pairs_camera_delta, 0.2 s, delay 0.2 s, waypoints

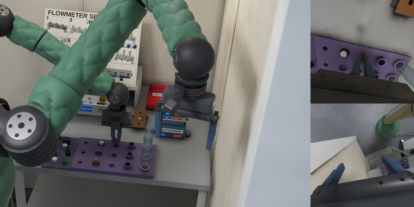R 66 78 1193, -7 84 54, -96 -21 20, 110. L -154 140 2029, -7 84 54, 99 10 -3, 11. Base. Camera 1272, 7 -84 -54

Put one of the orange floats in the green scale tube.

R: position x=+0 y=+0 z=-1 rotation rx=+0.0 ry=+0.1 rz=-0.1 | L: position x=-44 y=-80 z=-5 rotation rx=+0.0 ry=+0.3 rz=-0.2 grip=-2 | base forward=+0 left=+0 turn_left=-0.1
